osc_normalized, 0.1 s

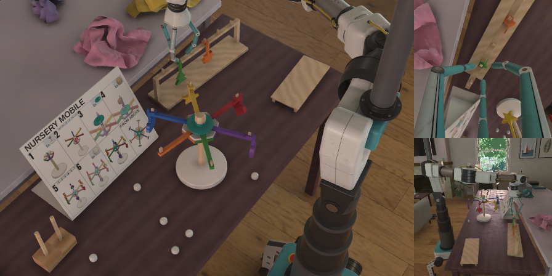R 691 -288 173, 4 -1 -100, -97 24 -4, 47, tips 0 -29 199, 26 15 199, -26 15 199. Base. Camera -123 904 1574, 31 -52 -79, -86 -50 -1

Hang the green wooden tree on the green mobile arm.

[-0.003, 0.001, -0.048, 0.008, -0.010, 0.012, 0.47, 0.000, 0.000, 0.000, 0.000, 0.000, 0.000, 0.000, 0.000, 0.000, 0.000, 0.000, 0.000]
